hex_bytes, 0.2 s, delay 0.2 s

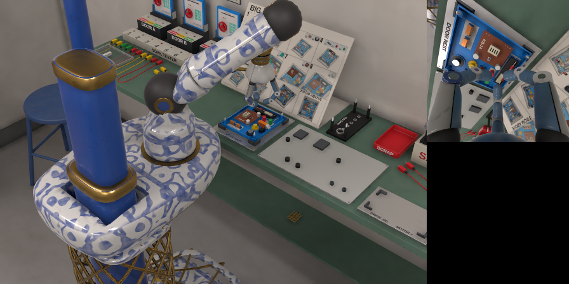R 129 989 1484, 0 100 0, 67 0 74, 23, tips 0 -20 136, 17 10 136, -17 9 136. Base. Camera 1061, -1 61 79, 100 2 0

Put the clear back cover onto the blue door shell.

8008008008008008000008007907E48728437E378C8467E1800800800
